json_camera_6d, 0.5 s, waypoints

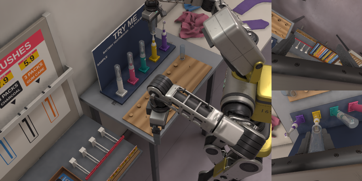R 89 -329 1886, 8 63 77, -60 65 -47, 28. L 88 122 1233, 8 63 77, -27 76 -59, 110. Base. Camera 1514, -8 -63 -77
{"right": {"position": [0.089, -0.329, 1.886], "rotation": [0.796, 0.428, -0.428, -0.601, 0.648, -0.468], "gripper": 0.028}, "left": {"position": [0.088, 0.122, 1.233], "rotation": [0.960, 0.161, -0.227, -0.267, 0.762, -0.590], "gripper": 0.110}, "base": [0.000, 0.000, 0.000]}

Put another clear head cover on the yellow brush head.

{"right": {"position": [0.094, -0.285, 1.943], "rotation": [0.795, 0.430, -0.428, -0.602, 0.648, -0.467], "gripper": 0.026}, "left": {"position": [0.088, 0.122, 1.233], "rotation": [0.960, 0.161, -0.227, -0.267, 0.762, -0.590], "gripper": 0.110}, "base": [0.000, 0.000, 0.000]}
